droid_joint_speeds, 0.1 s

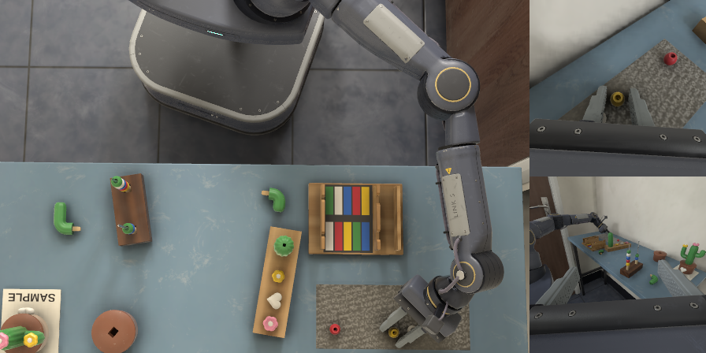R joints 92 12 48 102 50 97 50, 356 -315 277, 34 93 -11, 94 -33 11, 110. L joints 64 71 77 38 134 -63 -64, 623 582 19, 65 -31 -69, -44 -90 0, 31. Torso joints 391. Base. Camera 604 321 1434, -12 -5 -99, -34 94 0

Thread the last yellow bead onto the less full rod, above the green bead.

[0.00, 0.00, 0.00, 0.00, 0.00, 0.00, 0.00, 0.00, 0.02, 0.01, 0.01, 0.02, 0.02, 0.03, 0.04, 0.72, -0.001, 0.000, 0.000, 0.00]
